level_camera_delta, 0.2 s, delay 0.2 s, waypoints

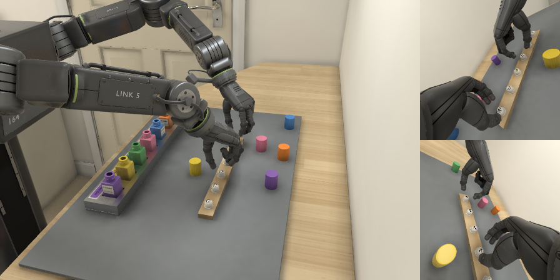R 12 441 656, -1 100 0, 91 1 41, 26, tips 13 20 105, 20 59 105, 5 59 105, -8 34 56, -18 33 50. L 55 440 805, 0 100 0, -70 1 72, 26, tips 13 -20 104, 20 -59 105, 5 -59 105, -8 -34 56, -18 -33 50. Base. Camera 499, -1 51 86, 100 3 0

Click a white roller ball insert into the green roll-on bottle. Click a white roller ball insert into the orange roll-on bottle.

R500516500500500500493t500504500i500496500m500496500r500500500l501500500 L500516500500498500495t500497500i500503500m500503500r500500500l501501500
